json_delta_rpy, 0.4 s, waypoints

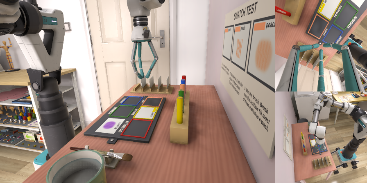R 521 39 868, 0 -1 -100, -100 -3 0, 17, tips 0 -15 199, 13 8 199, -13 8 199. Camera 732 -633 1024, -33 89 -31, 95 32 -7

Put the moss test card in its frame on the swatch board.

{"arm": {"position": {"x": -36.7, "y": 105.9, "z": -2.7}, "rotation": {"roll": 0.2, "pitch": 2.8, "yaw": 0.0}, "thumb": {"thumb_x": 0.0, "thumb_y": -0.5, "thumb_z": 0.4}, "index": {"index_x": 0.2, "index_y": 0.2, "index_z": 0.2}, "middle": {"middle_x": -0.4, "middle_y": 0.2, "middle_z": 0.2}}}
